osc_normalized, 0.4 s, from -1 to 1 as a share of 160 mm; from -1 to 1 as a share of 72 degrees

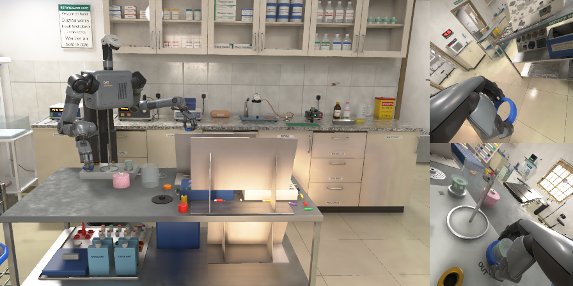R 435 -381 64, 0 1 -100, 93 -36 -1, 49, tips 17 14 123, 27 80 125, 6 79 125, -13 42 57. L 241 545 113, -1 0 -100, -99 -16 1, 50, tips 16 -13 123, 27 -80 125, 6 -79 124, -14 -43 56. Base. Camera 2199 -1277 656, -66 71 -24, 73 68 2

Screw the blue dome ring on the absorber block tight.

[0.001, 0.002, 0.005, -0.004, -0.002, -0.152, 0.28, 0.000, 0.000, 0.000, 0.000, 0.000, 0.000, 0.000, 0.000, 0.000, 0.000, 0.000, 0.000, 0.000, 0.000, 0.000, 0.000, 0.000, 0.000, 0.28, 0.000, 0.000, 0.000, 0.000, 0.000, -0.006, 0.000, 0.000, 0.000, 0.000, 0.000, 0.000, 0.000, 0.000, 0.000]
